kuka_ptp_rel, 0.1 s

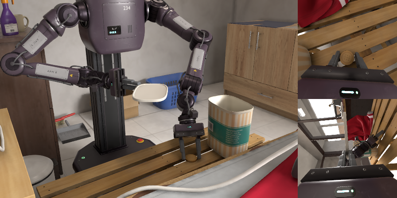R joints 2 56 -72 131 50 -4 -70, 406 -70 803, 89 46 0, 0 0 -100, 8. L joints 62 21 -98 66 -26 -24 -84, 627 33 566, 52 -24 -82, -42 -91 0, 48. Torso joints 563. Camera 1360 -563 1143, -81 47 -35, 50 86 -2

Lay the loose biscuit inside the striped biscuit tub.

R: GRIP(0.0)
L: PTP_REL {A1 1.35, A2 1.16, A3 0.79, A4 2.40, A5 -2.04, A6 -0.43, A7 0.62}
L: GRIP(47.1)
